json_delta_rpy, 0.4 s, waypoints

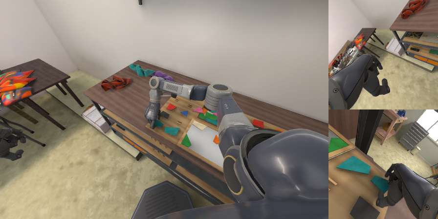R 465 -107 861, -8 -8 -99, -74 67 0, 30, tips 16 16 107, 16 78 108, 6 43 74, -10 40 66, -22 39 59. L 432 417 1009, -1 0 -100, -98 -19 1, 18, tips 16 -23 106, 17 -70 107, 6 -44 74, -10 -40 66, -21 -39 60. Base. Camera 107 -25 1416, 61 -22 -76, -34 -94 0

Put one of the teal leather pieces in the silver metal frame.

{"right": {"position": {"x": -0.1, "y": 0.3, "z": -7.7}, "rotation": {"roll": 0.3, "pitch": -0.2, "yaw": 0.0}, "thumb": {"thumb_x": -0.1, "thumb_y": -0.2, "thumb_z": 0.0}, "index": {"index_x": 0.2, "index_y": 0.1, "index_z": -0.1}, "middle": {"middle_x": 0.0, "middle_y": 0.0, "middle_z": 0.1}, "ring": {"ring_x": 0.0, "ring_y": 0.0, "ring_z": 0.1}, "little": {"little_x": 0.2, "little_y": 0.0, "little_z": 0.0}}, "left": {"position": {"x": -0.1, "y": 0.0, "z": 0.1}, "thumb": {"thumb_x": -0.1, "thumb_y": 0.5, "thumb_z": 0.0}, "index": {"index_x": 0.0, "index_y": -0.1, "index_z": 0.0}, "middle": {"middle_x": 0.0, "middle_y": 0.0, "middle_z": -0.4}, "ring": {"ring_x": 0.0, "ring_y": 0.0, "ring_z": -0.5}, "little": {"little_x": 0.2, "little_y": 0.0, "little_z": 0.1}}}
